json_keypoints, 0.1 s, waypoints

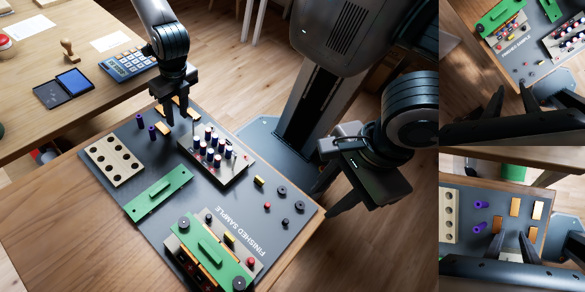R 525 -175 48, 0 0 -100, -100 -3 0, 40. L 505 281 198, 0 0 -100, -42 -91 0, 42. Camera 825 264 662, -44 -37 -82, -73 68 8
{"right": {"points": [525.5, -175.0, 168.3, 555.1, -174.0, 48.2, 495.2, -175.8, 48.4]}, "left": {"points": [505.1, 281.2, 317.8, 491.9, 253.0, 197.8, 518.1, 309.0, 197.7]}}

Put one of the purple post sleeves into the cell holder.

{"right": {"points": [527.4, -175.9, 176.5, 557.0, -174.4, 56.4, 497.2, -176.7, 56.6]}, "left": {"points": [505.0, 281.8, 317.6, 491.6, 253.7, 197.6, 518.3, 309.5, 197.5]}}
